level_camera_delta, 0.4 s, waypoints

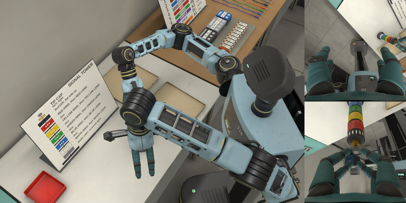R -51 1043 715, 25 76 -59, 92 0 39, 21, tips 18 -18 131, 19 20 131, -19 11 131, -19 -12 130. L -31 816 415, 0 100 0, -19 0 98, 112, tips 19 66 131, 19 -66 131, -19 -66 131, -19 66 131. Base. Camera 1331, 0 81 59, 100 0 0

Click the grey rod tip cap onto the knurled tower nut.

R480435539501528500507t500495500i500502500m500511500r500490500 L500500500 B500500500
